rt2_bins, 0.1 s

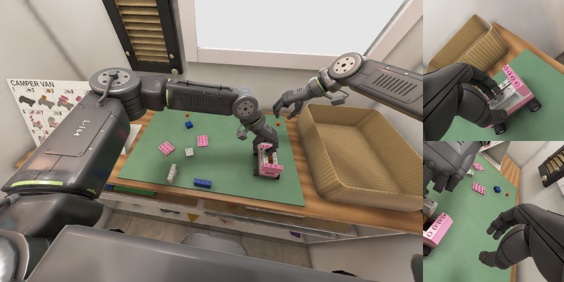R 569 -198 183, 0 0 -100, 16 99 0, 28, tips 13 19 104, 20 59 105, 5 59 105, -8 34 56, -18 33 50. L 433 -123 132, -3 0 -100, 2 100 0, 25, tips 12 -20 104, 20 -58 106, 5 -58 106, -8 -34 56, -18 -33 50. Base. Head 8 51. Camera 130 10 539, 62 9 -78, 15 -99 0

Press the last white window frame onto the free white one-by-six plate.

0 128 128 128 128 128 128 166 128 128 128 128 128 128 128 128 128 128 128 128 128 128 128 126 137 127 128 128 128 168 128 128 128 128 128 128 128 128 128 128 128 128 128 128 128 128 128 128 128 128
